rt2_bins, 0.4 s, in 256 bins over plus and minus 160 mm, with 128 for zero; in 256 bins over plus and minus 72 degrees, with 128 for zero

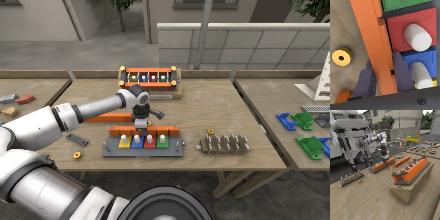R 631 100 47, 0 1 -100, -100 0 0, 24. Base. Head 0 45. Camera 252 0 571, 71 0 -71, 0 -100 0

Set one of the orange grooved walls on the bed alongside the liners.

0 128 128 124 128 128 128 176 128 128 128 128 128
